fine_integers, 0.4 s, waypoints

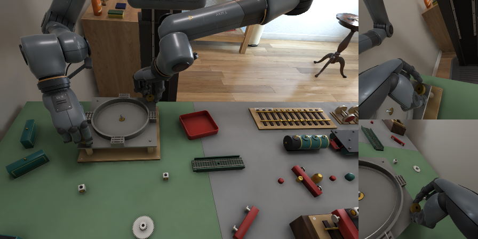R 536 -270 77, 0 -1 -100, 93 36 -1, 8, tips 15 29 123, 25 63 125, 6 45 63, -13 42 57. L 375 -84 80, 1 -1 -100, 72 69 0, 18, tips 17 -23 123, 26 -70 125, 6 -44 75, -13 -40 66. Base. Camera 903 -112 510, -68 18 -71, 17 98 9
53580,-27036,7711,17726,25884,-170,837,1513,2878,12315,2492,6260,12450,560,4469,6346,-1348,4199,5667,37466,-8367,7981,12265,28767,-16,1795,1679,-2260,12322,2561,-6995,12484,560,-4416,7451,-1312,-4030,6645,0,0,0

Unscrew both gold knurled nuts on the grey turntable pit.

53704,-26788,7796,4792,31043,11,0,1952,4370,11900,2394,4780,11958,560,4471,6336,-1339,4220,5641,37229,-8550,7966,23677,20513,26,1791,1690,-2231,12326,2545,-6928,12480,560,-4422,7470,-1331,-4016,6586,1,0,1
